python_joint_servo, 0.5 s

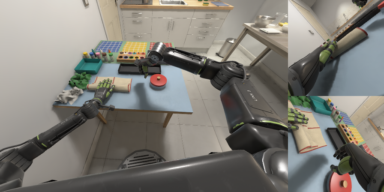R joints 82 30 -81 86 62 -63 35, 596 -78 97, 0 0 -100, 91 41 -1, 28, tips 15 25 125, 21 69 125, 4 69 125, -13 68 122, -27 71 109. L joints 30 47 -56 107 -11 -42 70, 551 174 -19, 52 -10 -85, -83 16 -53, 29, tips 56 -104 74, 27 -143 97, 5 -153 102, -18 -145 97, -40 -125 83. Torso joints 337. Base. Camera 97 -10 518, 60 -9 -79, -14 -99 0
right.servo_j([1.423, 0.527, -1.416, 1.500, 1.082, -1.099, 0.614])
right.gripper.move(0.028)
right.move_thumb(0.015, 0.025, 0.125)
right.move_index(0.021, 0.069, 0.125)
right.move_middle(0.004, 0.069, 0.125)
right.move_ring(-0.013, 0.068, 0.122)
right.move_little(-0.027, 0.071, 0.109)
left.servo_j([0.526, 0.813, -0.983, 1.876, -0.198, -0.729, 1.223])
left.gripper.move(0.029)
left.move_thumb(0.056, -0.104, 0.074)
left.move_index(0.027, -0.143, 0.097)
left.move_middle(0.005, -0.153, 0.102)
left.move_ring(-0.018, -0.145, 0.097)
left.move_little(-0.040, -0.125, 0.083)
torso.move(0.337)
base.move(0.000, 0.000, 0.000)

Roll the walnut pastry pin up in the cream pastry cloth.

right.servo_j([1.423, 0.527, -1.416, 1.499, 1.082, -1.098, 0.613])
right.move_index(0.021, 0.069, 0.126)
right.move_ring(-0.013, 0.069, 0.122)
left.servo_j([0.516, 0.806, -0.980, 1.860, -0.213, -0.716, 1.229])
left.gripper.move(0.030)
left.move_thumb(0.056, -0.104, 0.075)
left.move_little(-0.040, -0.125, 0.084)
